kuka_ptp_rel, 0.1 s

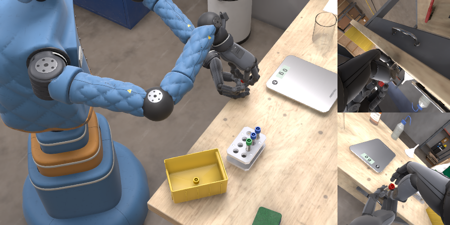R joints 94 33 -78 88 49 -100 87, 646 -235 86, 0 0 -100, 78 -63 0, 30, tips 17 23 124, 26 70 125, 6 70 124, -13 40 66. L joints 83 -7 -97 54 -2 1 -21, 659 -236 30, 88 -48 -3, 46 82 33, 0, tips 27 -50 119, 25 -60 123, 6 -32 82, -13 -48 117. Torso joints 304. Camera 315 -1375 1409, 5 62 -78, 98 -17 -7

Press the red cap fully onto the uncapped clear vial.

R: PTP_REL {A1 -0.05, A2 3.05, A3 0.39, A4 1.62, A5 2.68, A6 6.52, A7 -9.67}
L: PTP_REL {A1 0.29, A2 0.08, A3 -0.14, A4 0.27, A5 0.13, A6 -0.16, A7 0.15}
L: GRIP(0.2)
SET_torso({t1 -1.4})
